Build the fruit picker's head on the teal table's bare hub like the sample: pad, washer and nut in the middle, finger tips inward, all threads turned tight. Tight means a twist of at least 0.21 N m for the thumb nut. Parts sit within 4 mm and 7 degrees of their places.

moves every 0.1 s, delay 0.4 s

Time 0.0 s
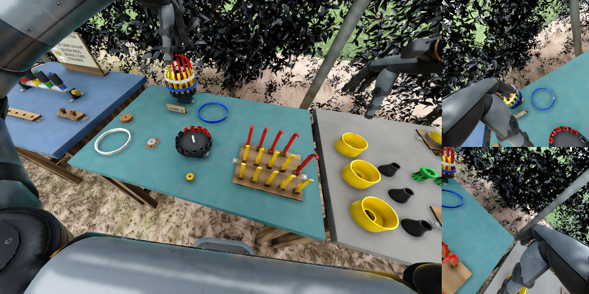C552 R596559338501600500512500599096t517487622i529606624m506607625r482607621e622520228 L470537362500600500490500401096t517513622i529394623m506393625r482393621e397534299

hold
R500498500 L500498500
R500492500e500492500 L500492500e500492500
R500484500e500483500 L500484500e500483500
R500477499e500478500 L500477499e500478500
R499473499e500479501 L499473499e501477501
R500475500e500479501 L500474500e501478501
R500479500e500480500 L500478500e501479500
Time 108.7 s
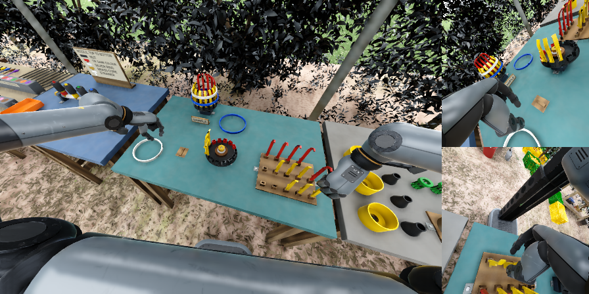C552 R591617301509594532434530431011t516527623i525565624m506544575r487540567e625526230 L430615357500600500437500423010t517473624i525435625m506456575r487460566e378535264

R507515502
R507519503
R506519504
R504512503
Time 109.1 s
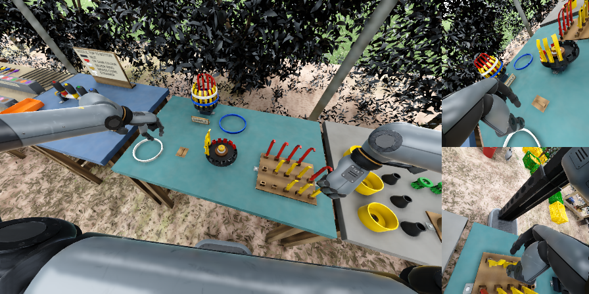C552 R591617301510594532434530432011t516527623i525565624m506544575r487540567e625526230 L431615357500600500437500423010t517473624i525435625m506456575r487460566e378535265

hold
hold
R499500499
hold
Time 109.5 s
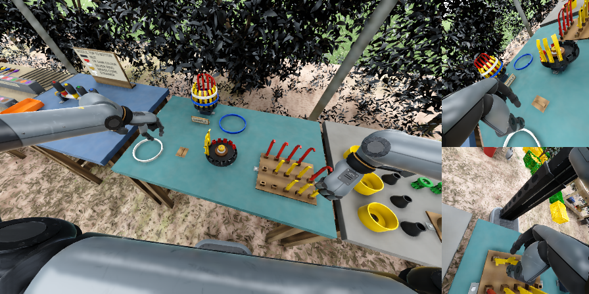C552 R594625302510594532434530432011t516527623i525565624m506544575r487540567e626530233 L430615357500600500437500423010t517473624i525435625m506456575r487460566e378535265

hold
hold
Rt501504501i500497501
hold
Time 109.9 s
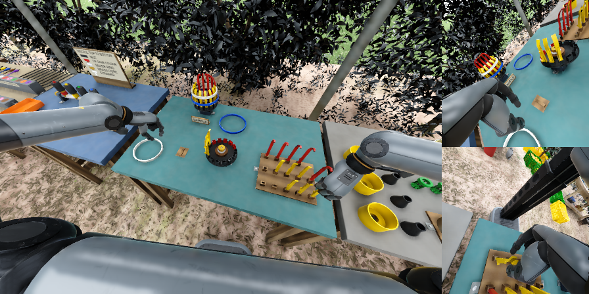C552 R595625302510594532434530432011t516527623i525565624m506544575r487540567e627530233 L431615357500600500437500423010t517473624i525435625m506456575r487460566e378535265

Rt500504500i499496500
Rt500506500i499494500
Ri500494500
Rt500505500i499494500
Rt500505500i499493500
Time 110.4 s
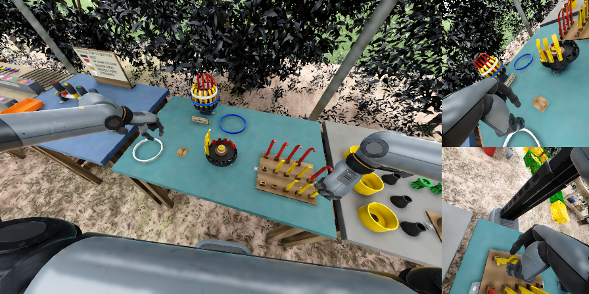C552 R594625302510594532434530432007t517530624i525563625m506544575r487540567e627530233 L431615357500600500437500423010t517473624i525435625m506456575r487460566e378535265

Rt500505500i499494500
R500498500t500505500
R500495500t501504499i500494498m500500499
R500486500t501508497i499491496m500500497r500500497
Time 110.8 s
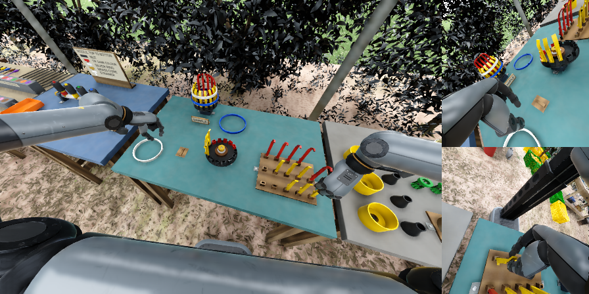C552 R594625302510594532434530432000t517535624i524557625m506544575r487540567e627530233 L431615357500600500437500423010t517473624i525435625m506456575r487460566e378535265

R500473500t502509496i499489495
R500460500t502510496i499490496m500500497r500500497
R500451500t502511496i499489496m500500497r500500497
R497448502500502500500t502511497m500500497r500500497
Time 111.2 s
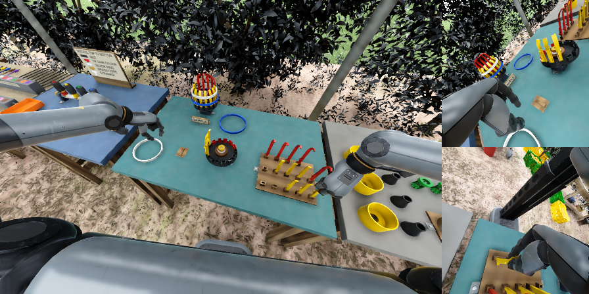C552 R594624302510594532434530432000t516537624i524554626m506544575r487540567e626530233 L430615357500600500437500423010t517473624i525435625m506456575r487460566e378535265

R492452505500504500500m500500497r500500497
R481461512500509500500
R466476521499516500500t503510497m500500497r500500497
R454489528499522500500
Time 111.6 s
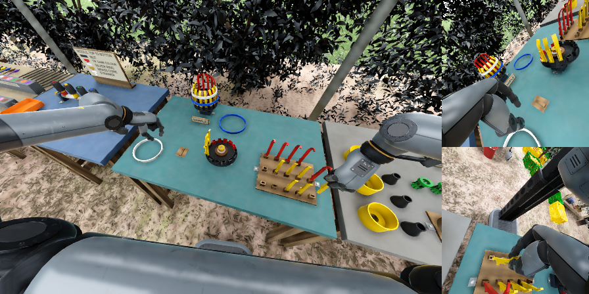C552 R594611302510594532434530432000t516538623i524553625m506544572r487540564e624522228 L430615357500600500437500423010t517473624i525435625m506456575r487460566e378535265

R447498533500526501500
R442502535501528501500t504510497m500500497r500501498e506534551
R440503534501528500500e499534557
R439503534501528500500e491532561
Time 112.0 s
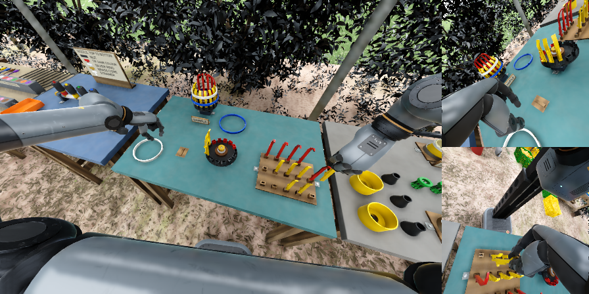C552 R586592307515594531425531442000t515538623i524552625m506544568r487540560e624522230 L431615357500600500437500423010t517473624i525435625m506456575r487460566e378535265

R440504535501529501500m500501499r500502499e484528560
R441504536501529501500
R441504535501528500500
R442503535501527500500
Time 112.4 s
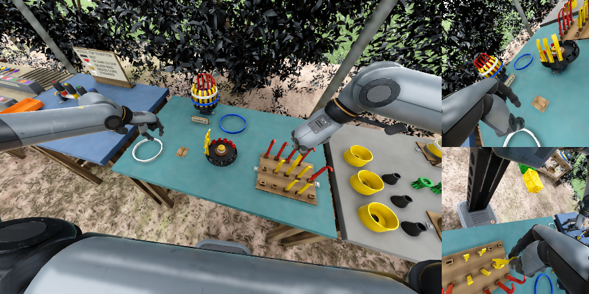C552 R563592321525594522408531475000t516538624i524552625m506544564r487541557e626536251 L430615357500600500437500423010t517473624i525435625m506456575r487460566e377535264

R445504533501526500500
R453506528501523500500
R464508522502518500500
R479512514502511500500
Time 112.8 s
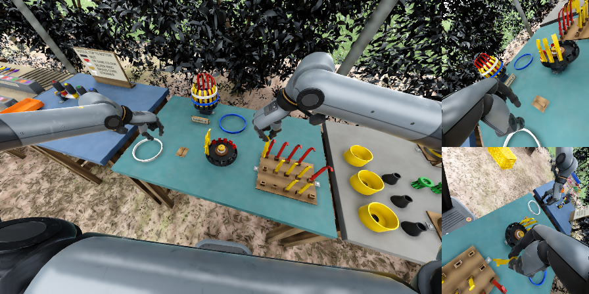C552 R538593336532594509406531515000t516538624i524552625m506545563r486543556e616547277 L430615357500600500437500423010t517473624i525435625m506456575r487460566e377535264

R490517506501505500500
R498518502
R501513501e501503499
R501507500501500501500e503500498
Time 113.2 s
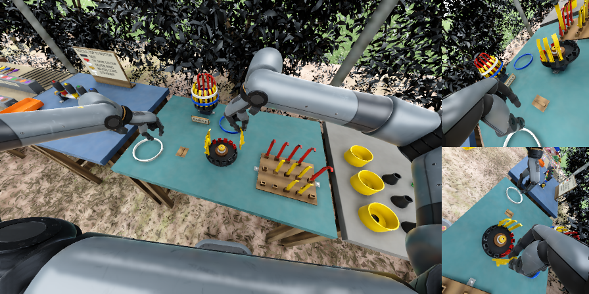C552 R518595347534594498417531546000t516538624i524552625m506545563r486543556e600551294 L431615357500600500437500423010t517473624i525435625m506456575r487460566e378535264

hold
hold
hold
hold
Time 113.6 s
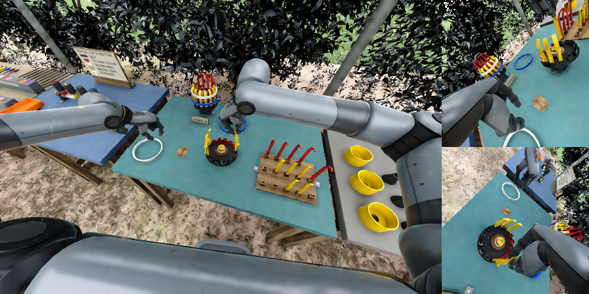C552 R515602349534594497419531549000t516538624i524552625m506545563r486543556e597554296 L431615357500600500437500423010t517473624i525435625m506456575r487460566e378535264

hold
R500500501
R502501501501500500500
R503502501
R503502501501500501500
R502502501501500501500
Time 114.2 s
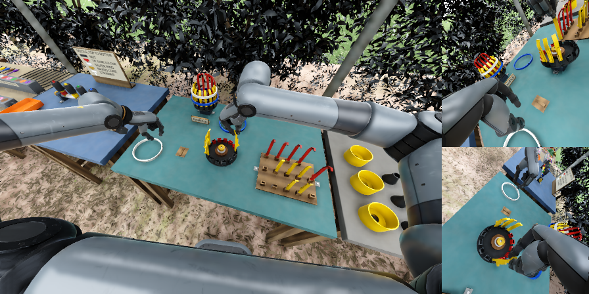C552 R515602349533594498419530550000t516538624i524552625m506545563r486543556e598553296 L431615357500600500437500423010t517473624i525435625m506456575r487460566e378535264

R501503501
R501504501
R500503501
R500503501
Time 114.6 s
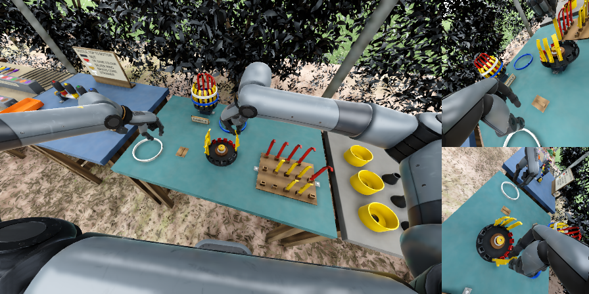C552 R516603350533594499418529550000t516538624i524552625m506545563r486543556e598554295 L431615357500600500437500423010t517473624i525435625m506456575r487460566e378535264

R500503501
R500504501
R500505500
R500500500
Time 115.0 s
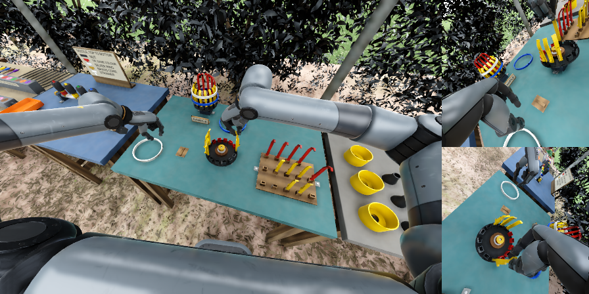C552 R517604350533595500418528550000t516538624i524552625m506545563r486543556e599554295 L431615357500600500437500423010t517473624i525435625m506456575r487460566e378535264

hold
hold
hold
Rt505511497
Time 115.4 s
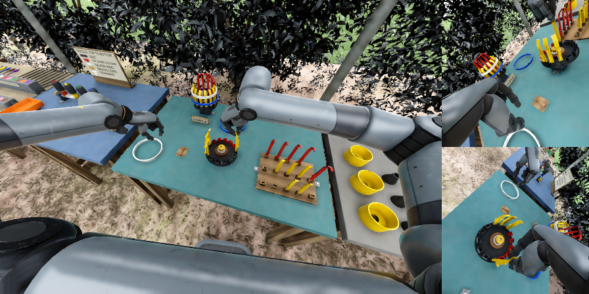C552 R517605351532595500418528550000t516538624i524552625m506545563r486543556e598555295 L431615357500600500437500423010t517473624i525435625m506456575r487460566e378535265

hold
hold
R501499500
R501497499
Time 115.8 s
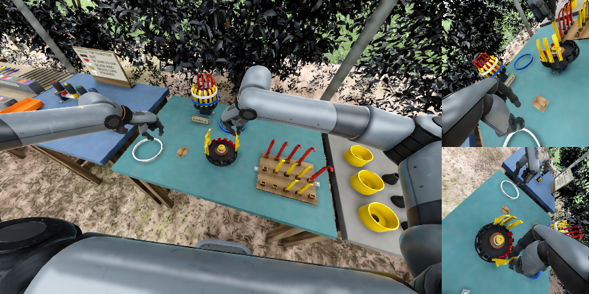C552 R517605351533595500418528550000t516538624i524552625m506545563r486543556e598555295 L431615357500600500437500423010t517473624i525435625m506456575r487460566e378535264

R500496498501500501500
R500496497502500501500
R501498497
hold
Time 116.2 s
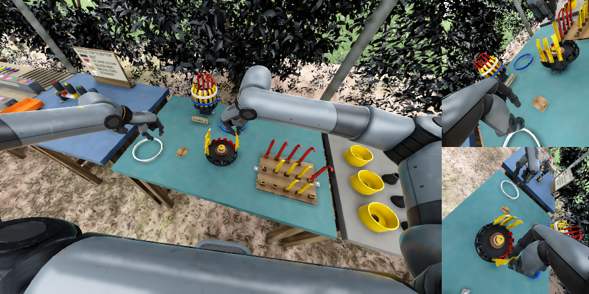C552 R517605351533595500418528550000t516538624i524552625m506545563r486543556e599555295 L431615357500600500437500423010t517473624i525435625m506456575r487460566e378535265

hold
hold
hold
R500500500500501500500
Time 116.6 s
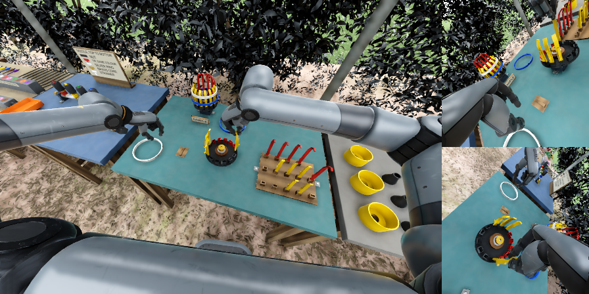C552 R517603350532595501418527551000t517538624i524552625m506545563r486543556e600555294 L431615357500600500437500423010t517473624i525435625m506456575r487460566e378535264

R500500500500503500500
R500501500500505499500
R500501501500506499500
R501501501499505499500
R501502501
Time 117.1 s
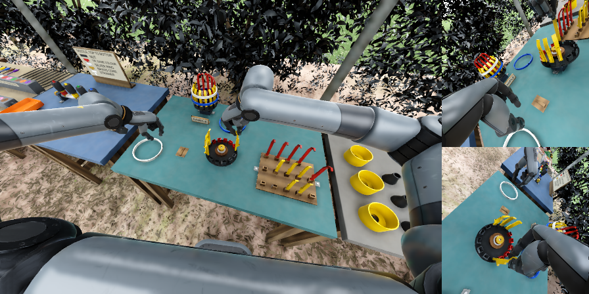C552 R517604350532595501419527552000t517538624i524552625m506545563r486543556e600555294 L431615357500600500437500423010t517473624i525435625m506456575r487460566e378535264

R500504502
R500504502
R500504501
R500505499
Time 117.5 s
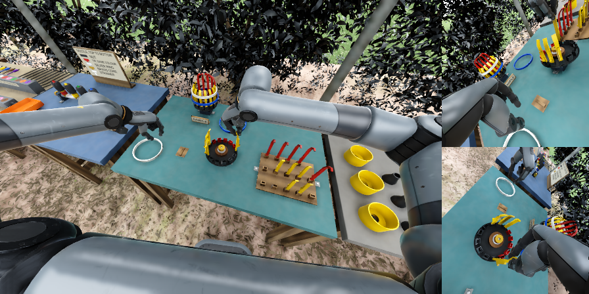C552 R517604350533594498423528557000t517538624i524552625m506545563r486543556e599555295 L431615357500600500437500423010t517473624i525435625m506456575r487460566e378535264

R500505499
R500505499
R500505499
R500505500
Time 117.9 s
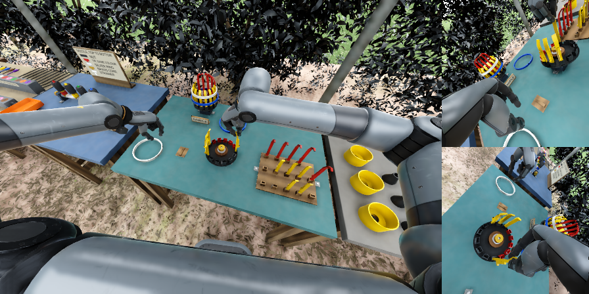C552 R517606351533594498423528557000t517538624i524552625m506545563r486543556e598555295 L431615357500600500437500423010t517473624i525435625m506456575r487460566e378535264

R500505500
R500505500
R500504500
R500502500
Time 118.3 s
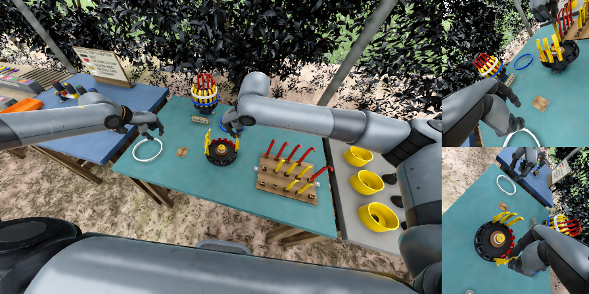C552 R517608351533594498423528557000t517538624i524552625m506545563r486543556e598557295 L431615357500600500437500423010t517473624i525435625m506456575r487460566e378535264

hold
R500500500
hold
hold
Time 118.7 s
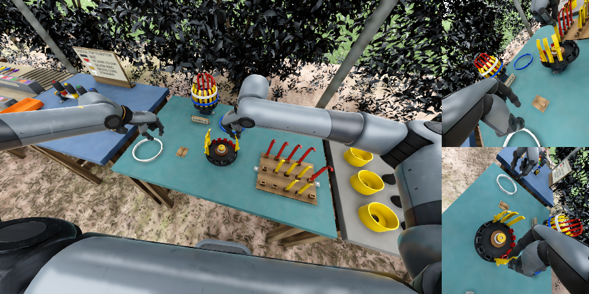C552 R517610351533594498423528557000t517538624i524552625m506545563r486543556e598558295 L431615357500600500437500423010t517473624i525435625m506456575r487460566e378535265

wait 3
Rt502506498i500495498
R500499500t501500500i500499500
R500498500t500499500i500501500
Rt500498500i500501500
R500498500t500498500i500502499
R499494499t501498500i501505500
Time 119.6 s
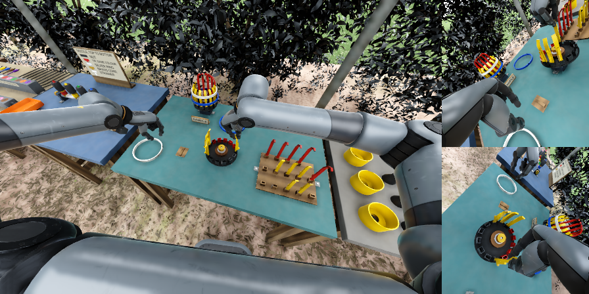C552 R517610351533594498423528557000t517538624i524553625m506545563r486543556e598557295 L431615357500600500437500423010t517473624i525435625m506456575r487460566e378535264

R498480495500496500500t501493499i501514499m500499504r500498504
R501469490500492500500t501490499i502523499m500498507r500497506
R517478481500484500500t500493499i501516499m500498507r500498507
R535496471500476500500t500498500i501504499m500500506r500499506
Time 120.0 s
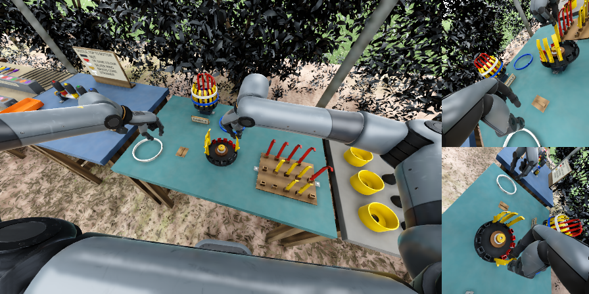C552 R517609351533594498423528557000t516534624i524552625m506545563r486543556e598557295 L431615357500600500437500423010t517473624i525435625m506456575r487460566e378535264

R550509464499471500500i500495500m500501505r500500504
R557515461499468500500r500500503
R558517460499466499500
R558517459499466499500m500500501
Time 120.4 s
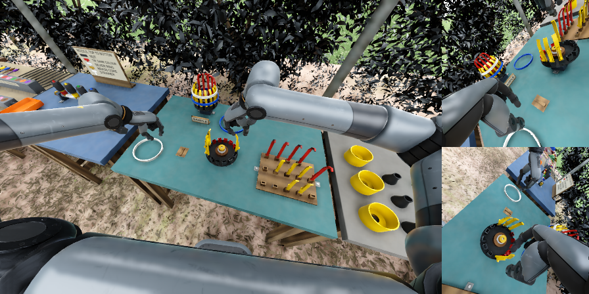C552 R521600345533594504414528543015t517526623i526571625m506543570r487540563e603553292 L431615357500600500437500423010t517473624i525435625m506456575r487460566e378535264

R557517460499467499500e522473443
R558518460499466499500
R558517460499466499500
R557517461499468499500
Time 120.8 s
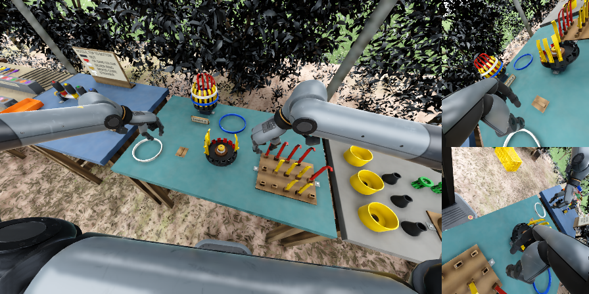C552 R544606329528594519404529498011t517527624i525565625m506544574r487540566e620550270 L430615357500600500437500423010t517473624i525435625m506456575r487460566e377535264

R548516469499473499500
R537517477499479499500
R524521489499487499500
R513523500499494499500
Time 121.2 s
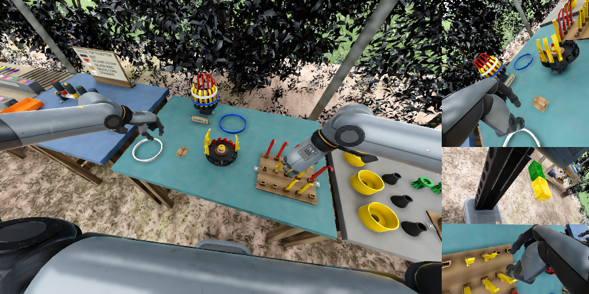C552 R568613312517594530417530453011t517527624i525565625m506544575r487540566e627538246 L431615357500600500437500423010t517473624i525435625m506456575r487460566e378535264

R506519505
R502511504
R500504501
R500501500
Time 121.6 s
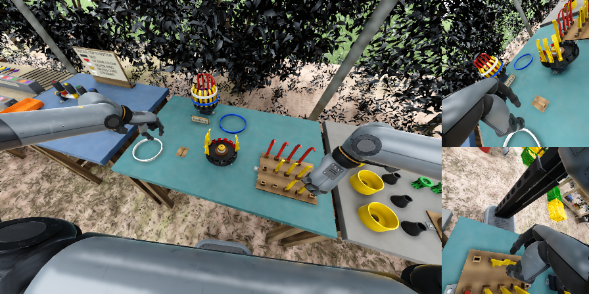C552 R581619304509594533432531433011t517527624i525565625m506544575r487540566e627531236 L431615357500600500437500423010t517473624i525435625m506456575r487460566e378535265

hold
R500500500
hold
hold
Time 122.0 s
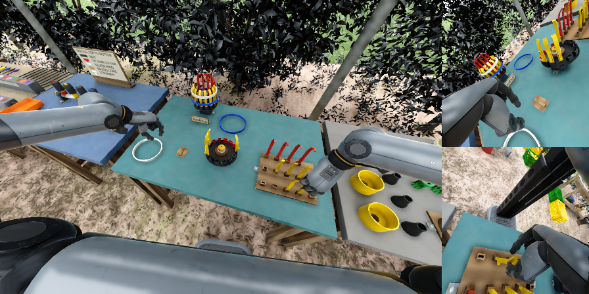C552 R583625306509594533433530432011t517527624i525565625m506544575r487540566e628535238 L430615357500600500437500423010t517473624i525435625m506456575r487460566e378535264

hold
hold
hold
hold
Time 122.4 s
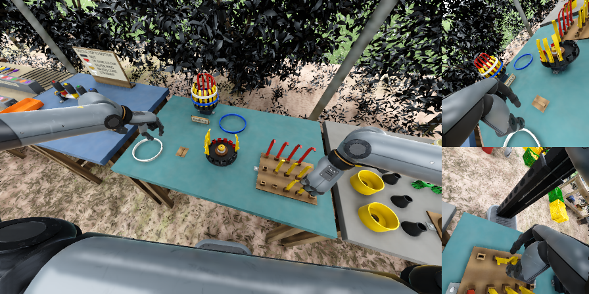C552 R583625306510594533433530432011t517527624i525565625m506544575r487540566e628535238 L430615357500600500437500423010t517473624i525435625m506456575r487460566e378535264

hold
hold
hold
hold
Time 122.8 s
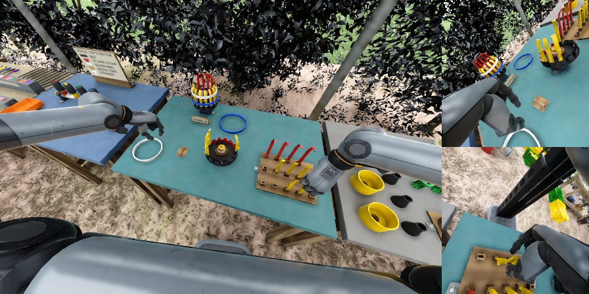C552 R583625306510594533433531432011t517527624i525565625m506544575r487540566e628535238 L431615357500600500437500423010t517473624i525435625m506456575r487460566e378535264

hold
hold
hold
Rt500505500i500495500
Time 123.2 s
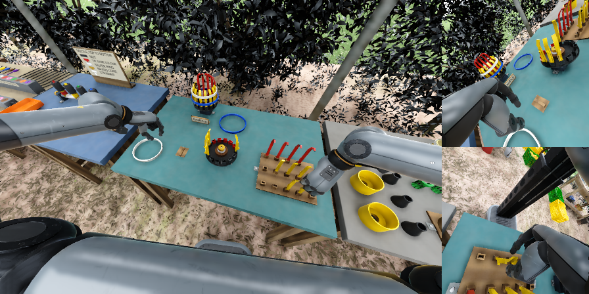C552 R583625306510594533433531432011t517527624i525565625m506544575r487540566e628535238 L431615357500600500437500423010t517473624i525435625m506456575r487460566e378535264

hold
Rt500505500i500495500
Rt500505500i500495500
Rt500504500i500495500
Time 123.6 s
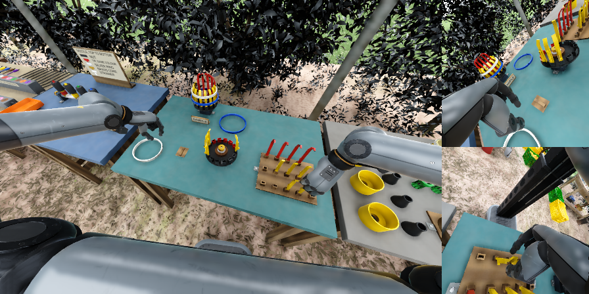C552 R583625306510594533433531432011t517527624i525565625m506544575r487540566e628535238 L431615357500600500437500423010t517473624i525435625m506456575r487460566e378535264

Rt500504500i500495500
Rt500505500i500495500
Rt500505500i500495500
Rt500503500i500495500
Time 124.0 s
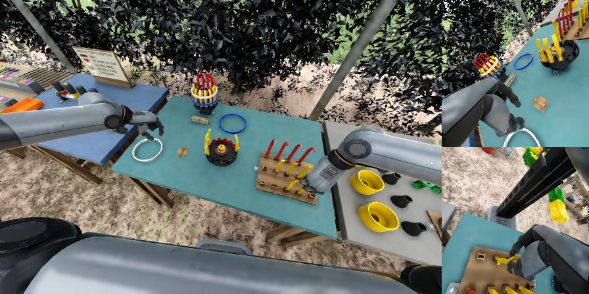C552 R583625306510594533433531432001t517533624i525559625m506544575r487540566e628535238 L431615357500600500437500423010t517473624i525435625m506456575r487460566e378535264

Rt500503499i499495498
Rt501508497i499492496m500500497r500500497
Rt501510496i499492496
R500498500t502511496i499491496m500500497r500500497
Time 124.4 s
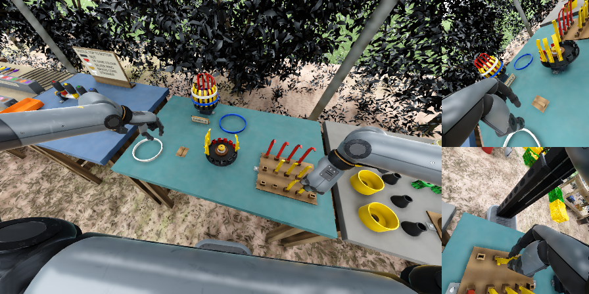C552 R583625306510594533433531432000t517537624i524554626m506544575r487540566e628535238 L431615357500600500437500423010t517473624i525435625m506456575r487460566e378535264

R500495500t502510497i499490496m500500497r500500497
R500486500m500500497r500500497
R500474500m500500497r500500497
R500461500
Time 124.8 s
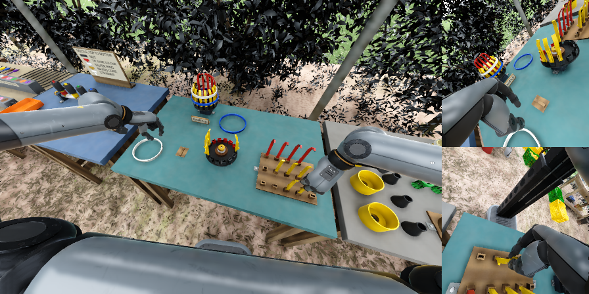C552 R583625306510594533433530432000t516538623i524553625m506544572r487540564e628535238 L431615357500600500437500423010t517473624i525435625m506456575r487460566e378535264

R500452499m500500497r500501497
R497449501499502500500
R491451505499506500500
R480461512499515500500m500500497r500501498
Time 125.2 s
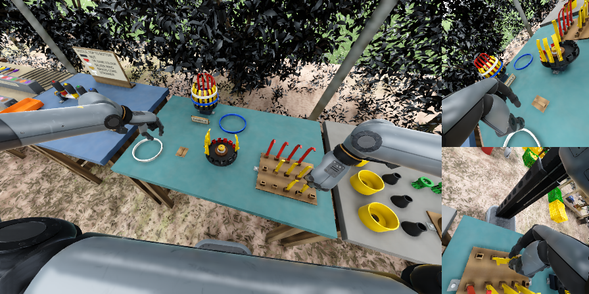C552 R583617306510594533433531432000t516539623i524553625m506544569r487540560e627532236 L430615357500600500437500423010t517473624i525435625m506456575r487460566e378535264

R466476519500526500500
R455490526500534500500
R447498531500540500500e503525546
R441503534500544501500e497528556
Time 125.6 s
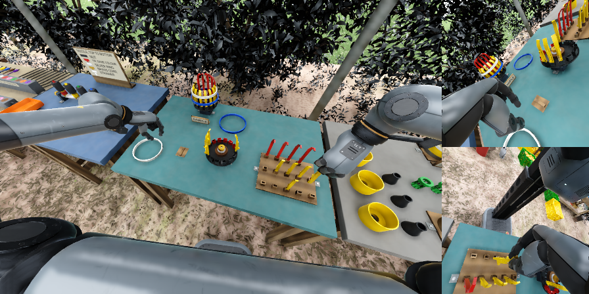C552 R580596307512594532429531437000t516539623i524553625m506544566r487541558e625525232 L431615357500600500437500423010t517473624i525435625m506456575r487460566e378535265

R438504534501545501500e489530562
R439504534501545501500e480527564
R440504534501545501500
R441505534501544500500
